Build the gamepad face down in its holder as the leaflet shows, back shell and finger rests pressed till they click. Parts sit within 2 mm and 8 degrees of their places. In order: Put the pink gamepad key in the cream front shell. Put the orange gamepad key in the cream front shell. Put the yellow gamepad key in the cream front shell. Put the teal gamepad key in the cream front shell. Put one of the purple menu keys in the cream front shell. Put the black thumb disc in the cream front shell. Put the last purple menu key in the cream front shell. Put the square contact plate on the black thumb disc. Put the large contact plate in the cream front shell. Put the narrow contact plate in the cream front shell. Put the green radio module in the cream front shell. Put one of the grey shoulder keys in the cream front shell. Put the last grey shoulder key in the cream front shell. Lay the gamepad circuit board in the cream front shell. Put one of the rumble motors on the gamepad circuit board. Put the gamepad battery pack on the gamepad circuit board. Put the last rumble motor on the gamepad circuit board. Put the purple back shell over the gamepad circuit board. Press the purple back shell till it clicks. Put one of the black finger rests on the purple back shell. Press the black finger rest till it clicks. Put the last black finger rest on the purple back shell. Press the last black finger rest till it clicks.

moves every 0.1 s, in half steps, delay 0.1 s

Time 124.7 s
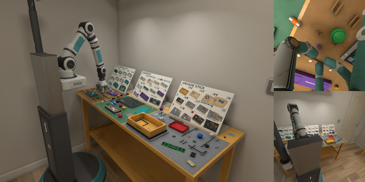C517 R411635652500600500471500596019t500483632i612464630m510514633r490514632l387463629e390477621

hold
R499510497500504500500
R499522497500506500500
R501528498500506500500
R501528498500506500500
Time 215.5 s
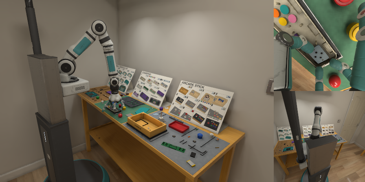C517 R453641568500600502562501421045t500470633i602467638m517524633r481525632l397466637e429479560

R498476499i507497494
R499474497i505498496l493498494
R499476497l496499496
R498482499l496499496
hold
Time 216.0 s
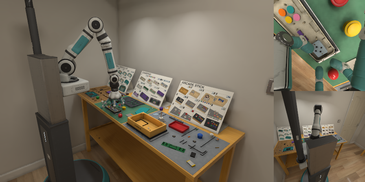C517 R453635568501600502562501421045t500470633i612463630m518524633r482525633l389464631e424475559

Rl499499499
hold
hold
Ri500500499
hold
R501500498i501500499
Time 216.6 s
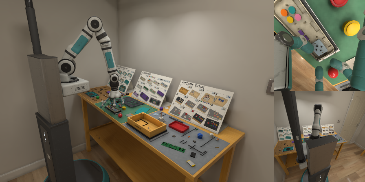C517 R453634568501600502562501421045t500470633i612463630m518524633r482525633l387463629e423474559

Ri504499496
Ri504499496
R499498497
hold
R501496498i502499498m499499500r501499500
R513490499499504502500t500498500
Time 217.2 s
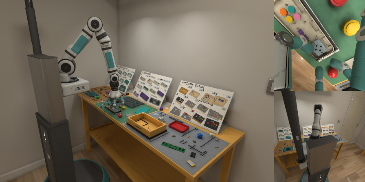C517 R453634568500600502562501421045t500470633i610464632m518524633r482525633l387463629e423474559

R531484498498510504500t500503498i501500499m497496498r503496498l502501502
R555482497500522506500t500499500i502499498m499500500r501499500l500500499
R575484496501534509500m499499499r501499499l500500499
R588488497499544513500t500504497i501500499m497496497r503496497l502501502
R590492497498550516500t500500501i502500498m501501501r500501501l499500499
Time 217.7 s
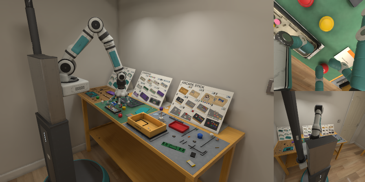C517 R467630568495600502544504410041t500469632i611464631m516522632r483522632l388464630e425475557

R588494497496552516500t500499501m501501501r500501501
R586494496494552515500t500499502i504499496m502503502r498502502
R584496495493550517500i504499496
R583498497491550516500
R585500498490550513500t500501500
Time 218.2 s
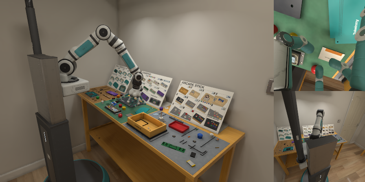C517 R491629567480598503496502400041t500471633i610465632m517523632r483523633l388464629e438487555

R585500498490546513500
R577500497491536511500l500500501
R566502497493528508500
R548502498496518505500l500500501
R530504499497510501500
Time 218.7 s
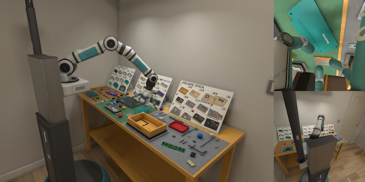C517 R512630566470595504462491408041t500471633i610465632m517523632r483523633l387463629e450505554

R513502499
Rl499500499
R497498501500500500500
R497498501l498499498
hold
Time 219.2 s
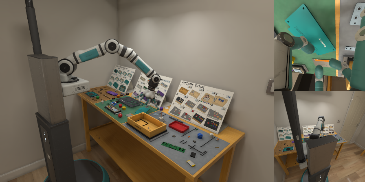C517 R514630566469595504459490409041t500471633i610465632m517523632r483523633l389464631e452510554

hold
hold
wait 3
R497508501
R500520500
R500526500
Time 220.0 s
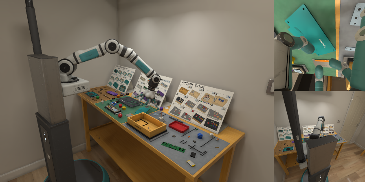C517 R514631566469595504459490409041t500471633i610465632m517523632r483523633l387463629e453510554

R500526500
R498522499
R496516498
R496508498
R496504498
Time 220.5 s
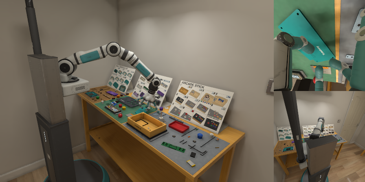C517 R515638566469595504459490409041t500471633i610465632m517523632r483523633l387463629e455515554

R491500494
R483498489i502499498
R477498487i502499498
R479498487i503499497
R480498485
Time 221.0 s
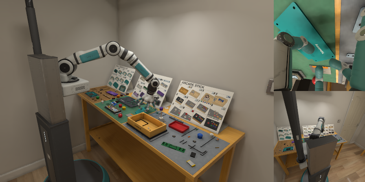C517 R512639564469595504459490409041t500471633i610464632m517523632r483523633l387463629e454513553

R480498485i504499496
R480498485i503499497
R480498485i504499496
R480498485i503499497
R482496486i502499498
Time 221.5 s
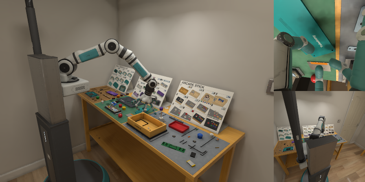C517 R507639561469595504459490409041t500471633i612464630m517523632r483523633l387463629e452509552

R488498493
R494498498i500500499
R499494502
R501486503
R501478503i501500500
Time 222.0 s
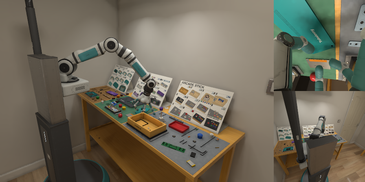C517 R505638559469595504459490409041t500471633i612463629m517523632r483523633l387463629e452507551

R501472503i500500501
R499464502i500500501
R497462501
R498476499
hold
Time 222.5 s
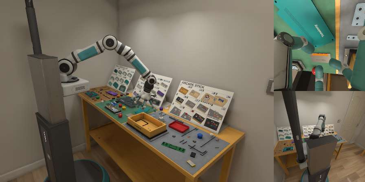C517 R506631559469595504459490409041t500471633i613463629m517523632r483523633l387463629e449503551

Ri501500499
hold
R498496499
R506494496503492497500
R518490492505484493500
R526492489506474490500i502499498
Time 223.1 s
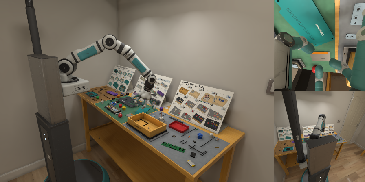C517 R507629559470595504461491408041t500471633i611464631m517523632r483523633l387463629e449502551

R531496489508464486500
R533500488509458484500
R533502488508454481500
R531504487506450481500
R531504487506450481500
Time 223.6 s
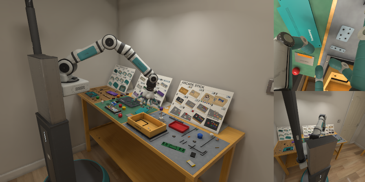C517 R516629556481598502494501400041t500471633i613463629m517523632r483523633l387463629e449502549

R533508488505452483500
R533510488502456484500
R531516489500462485500
R528520490501468487500
R519522490500480494500
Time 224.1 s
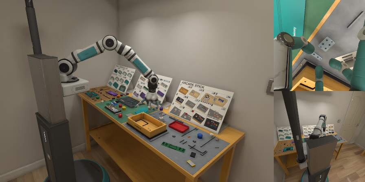C517 R526633553496600500537502407041t500471633i613463629m517523632r483523633l387463629e450504548

R511522494500490496500
R503514497
hold
R497496501
R497496501
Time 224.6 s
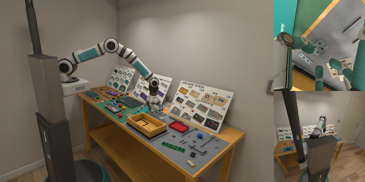C517 R529638551500600500547500412041t500471633i613463629m517523632r483523633l387463629e452508548

R497498501500498500500
R498502499500494500500
R500504500500492500500
R500508500500490500500
R500512500498490499500
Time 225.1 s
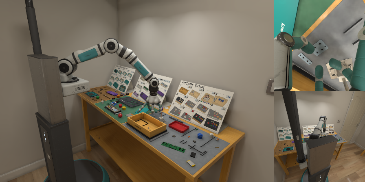C517 R530638551500600500550501413041t500471633i613463629m517523632r483523633l387463629e453509548

R500520500499492497500
R499524502501494498500
R497524501
R498522499
R498518499500500500500
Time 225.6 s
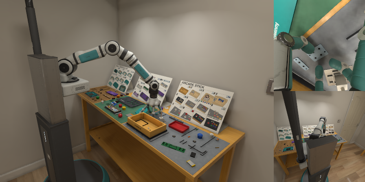C517 R530644551500600500556500417041t500471633i613463629m517523632r483523633l387463629e454513548

R498510499
R497504501
hold
hold
Rt500502500m499499500r501499500
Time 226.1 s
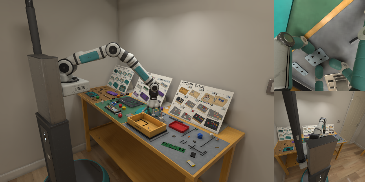C517 R530647551500600500556500417041t500471633i613463629m517523632r483523633l387463629e455515548

Rt500505500m497496500r503496500
R496498498t500505500
Rt500505500m497496500r503496500
Rt500504500m497496500r503496500
Rt500501499i499500501m500499499r501499499l501500501
Rt500501498i497501503m500498498r501498498l503501503
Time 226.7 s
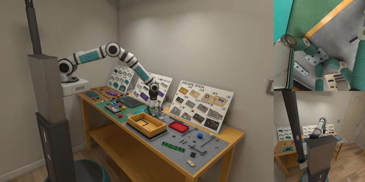C517 R530647551500600500556500417032t500476633i613463629m514520633r486520633l387463629e455515548

R497496501i496502504l504502504
R497490501i495502504l505502504
R498484499i496501503l504501503
R498480499
R498476499i495501503m500499500l505501503
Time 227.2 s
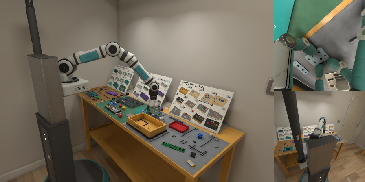C517 R530646551500600500556500417032t500475633i607465634m514519632r486519632l393465634e455514548

R497476501i495502504r500499500l505502504
R497478501
R498480499
R498486499t500503499r500498499
hold
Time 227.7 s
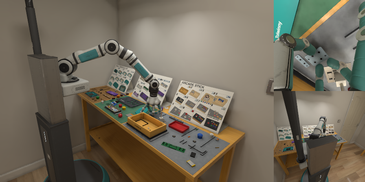C517 R530640551500600500556500417032t500475632i602467638m514520632r486520633l398467638e453510548

hold
R483492506500496500500
R465486512500490500500
R444482521500482500500
R426484528500474500500
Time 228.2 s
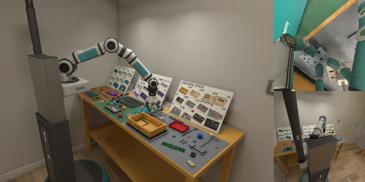C517 R527639553500600500558500419032t500476633i602467638m514520633r486520633l398467638e452507549

R412484536500462500500
R402486540499452502500
R397488540499446502500
R397490540499444502500
R398492538501440503500
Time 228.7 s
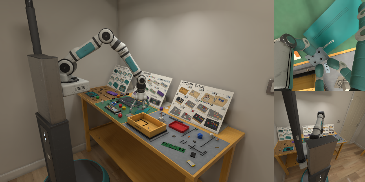C517 R503635562500600500585500447032t500476633i602467638m514520633r486520633l398467638e442492554

R398492538501436503500
R398494538502436501500
R397496540502436501500
R397496540499438502500
R400496539499440502500
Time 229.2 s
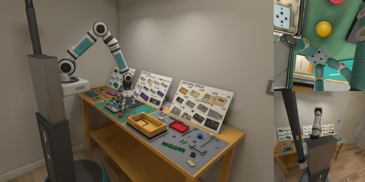C517 R475634573500600500600500504032t500476633i602467638m514520633r486520633l398467638e430481561

R400500539501444503500
R401502537501450503500
R408504534501458503500
R419506530502468501500
R436510524502478501500
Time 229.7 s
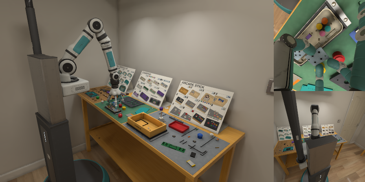C517 R449634584499600499586502552032t500476633i602467638m514520633r486520633l398467638e420475570

R452514517501484503500
R473522508
R491524501500498500500
R499514497
hold
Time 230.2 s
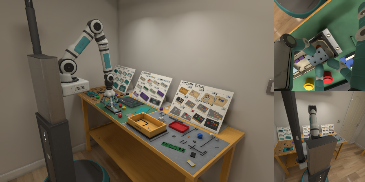C517 R438639588498600499578502562032t500476633i602467638m514520633r486520633l398467638e419477576

hold
hold
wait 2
R501500498
R503500499
hold
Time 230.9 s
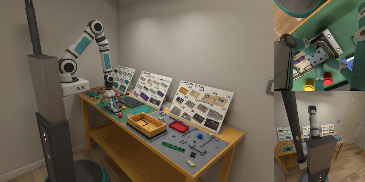C517 R438640588498600499578502562032t500476633i602467638m514520633r486520633l398467638e420478576

hold
hold
R499502497
R500508496499500502500
hold
R501502498
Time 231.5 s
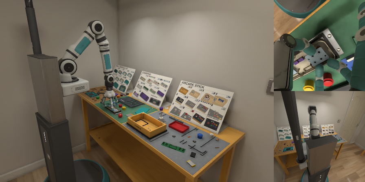C517 R438641588498600499578502562032t500476633i602467638m514520633r486520633l398467638e421479577

hold
hold
R499500497
Rt500502499m501498500r499498500
Rt500501500m500499500r500499500
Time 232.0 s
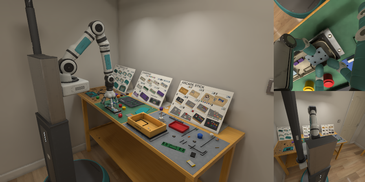C517 R438641588498600498578503562032t500476633i602467638m514520633r486520633l398466638e421479577

Rt500499500m500501500r500501500
Rm500501500r500501500
Rt500498500m501502500r499501500
Rt500498500r499502500
hold
Rr499501500
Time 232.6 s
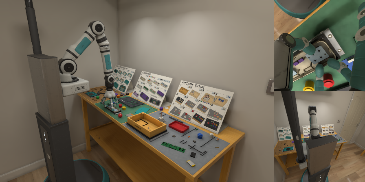C517 R438641588498600498578503562036t500474633i602467638m515521633r486521633l398466638e421479577

hold
R498496499
R499492497
R499486497
R499482497i504499497l496499497
R501478498i507498494l493498494
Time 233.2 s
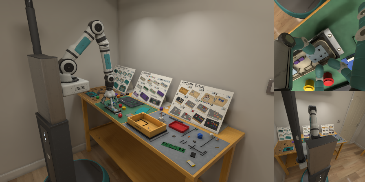C517 R438640588498600498578503562037t500473633i602467638m515521633r485521633l398467638e420478576

R501474498i508497493l492497493
R498476499i507497494l493498494
R498480499i505498496l495498496
R499488497
R499494497i501500499
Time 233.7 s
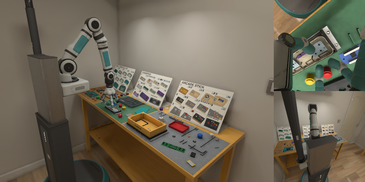C517 R438634588498600499578503562037t500473633i612464630m515521633r485521633l388464630e416474573

hold
hold
R506482496t500502500m499498500r501498500
R516464493t500505500m497495500r503496500
R538450487504502500500t500505500r503496500
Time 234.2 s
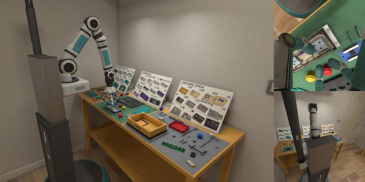C517 R439632588498600498578503562036t500473633i612464629m515521633r485521633l387463629e414472572

R561444482506502500500t500505500m497495500r503496500
R581444477510502502500t500500499m499499499r500499499
R595448474512502503500t500506496i498501502m496495496r503495496l501501501
R603456470514502503500t500501500i501500500m499499500r501499500l500500499
R605466471516504504500t500503499i500500501m498498499r502498499l500501500
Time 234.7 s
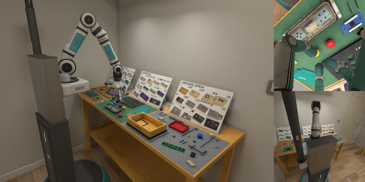C517 R459617583496600507579499561021t500481631i612464630m510515631r489515631l388464630e411467560

R607476470517504505500t500507496i496501504m496494496r505494496l504501503
R607484470518504503500t500500501i500499500m501501501r500500501l499499499
R608496468516504502500i501500499l499499499
R605510469514504503500
R596530472512504503500
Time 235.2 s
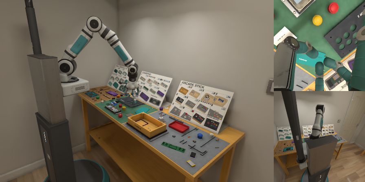C517 R489613575492597523582493557019t500482632i612464630m510514632r490514632l388463630e424474552

R583548477510502502500i502499498
R556560484
R532560491503500499500
R512548496i500500499
R503534499501502498500
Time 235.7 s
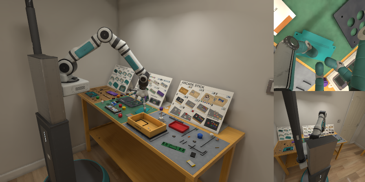C517 R506627571490595529582491556021t500481632i613463629m511515632r489515632l388463629e442491549

R498516499
hold
Ri500500501
hold
Ri500500501
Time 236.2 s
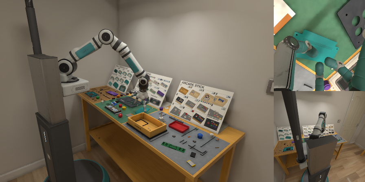C517 R506630571491595530583491555021t500481632i613463629m511515632r489515632l388463629e444494548

hold
R496498500
R495498502i501500499
hold
hold
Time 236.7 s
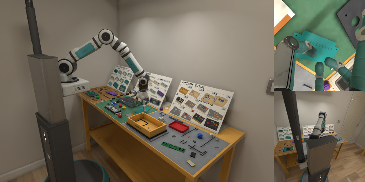C517 R506630571491595530583491555021t500481632i611464630m511515632r489515632l388463629e444494549

hold
R496510498i502499498
R497524497
R499528497
R498528499
R498522499
